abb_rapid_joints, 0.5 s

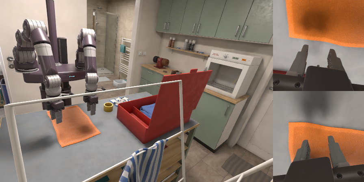R joints -12 46 10 97 0 27 84, 474 -102 962, 0 0 -100, -95 -32 0, 42. L joints -13 40 23 87 0 30 -77, 472 97 961, -1 0 -100, -100 -1 1, 45. Torso joints 817. Base. Camera 1230 -202 1462, -70 61 -38, 61 78 13
T_ROB_R: MoveAbsJ [-11.9,45.9,10.0,96.8,-0.4,27.0,83.6], vmax, fine, tool0;
T_ROB_R: g_MoveTo 42.3;
T_ROB_L: MoveAbsJ [-12.6,39.8,23.2,87.5,0.1,30.2,-76.9], vmax, fine, tool0;
T_ROB_L: g_MoveTo 45.2;
Set_torso [817.2];
Set_base [0.0,0.0,0.0];

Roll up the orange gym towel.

T_ROB_R: MoveAbsJ [-10.3,47.5,9.5,94.2,-0.1,28.7,62.9], vmax, fine, tool0;
T_ROB_L: MoveAbsJ [-11.3,42.2,21.8,84.2,0.1,32.4,-78.1], vmax, fine, tool0;
T_ROB_L: g_MoveTo 42.1;
Set_base [0.1,0.0,0.0];
